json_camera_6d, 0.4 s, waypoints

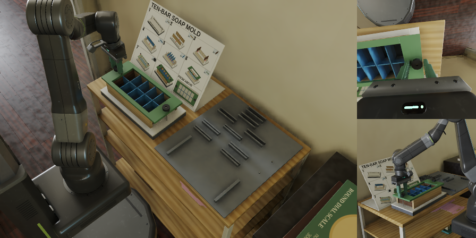R -255 -212 1446, 1 63 78, -66 -58 48, 37. Base. Camera 1824, 0 -63 -78
{"arm": {"position": [-0.255, -0.212, 1.446], "rotation": [-0.750, 0.518, -0.412, -0.662, -0.580, 0.476], "gripper": 0.037}, "base": [0.000, 0.000, 0.000]}

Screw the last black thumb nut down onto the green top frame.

{"arm": {"position": [-0.255, -0.212, 1.446], "rotation": [-0.021, 0.778, -0.628, -1.000, -0.010, 0.020], "gripper": 0.037}, "base": [0.000, 0.000, 0.000]}
